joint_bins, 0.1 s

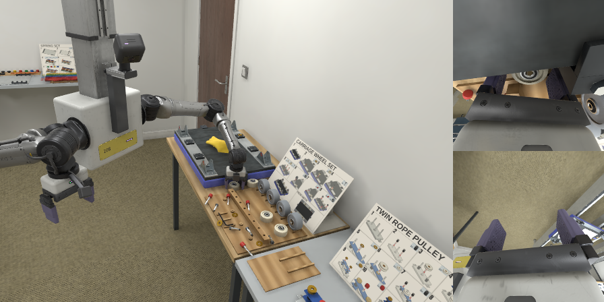R joints 149 74 -130 109 109 -103 31, 406 -448 399, 0 0 -100, 0 -100 0, 94. L joints 69 66 -96 101 76 -67 -19, 456 405 18, 0 0 -100, 84 54 0, 74. Torso joints 323. Base. Camera 1060 -832 932, -42 78 -46, 86 50 7

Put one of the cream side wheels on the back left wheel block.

128 128 128 128 128 128 128 255 128 128 128 128 128 128 128 200 128 128 128 128
